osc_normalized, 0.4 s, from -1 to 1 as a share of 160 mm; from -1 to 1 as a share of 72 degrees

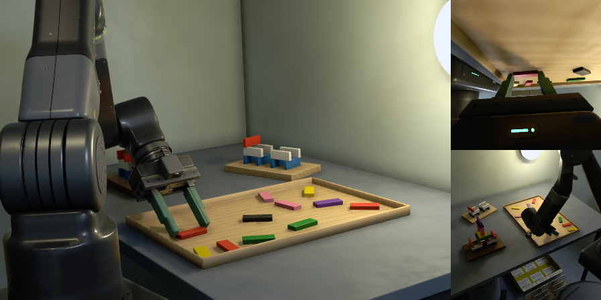R 352 134 822, -4 -70 -71, 100 -5 0, 51. Camera -334 -836 1194, 61 76 -20, 77 -63 -5

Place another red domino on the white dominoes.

[0.025, 0.015, 0.102, 0.013, -0.001, 0.000, 0.18]
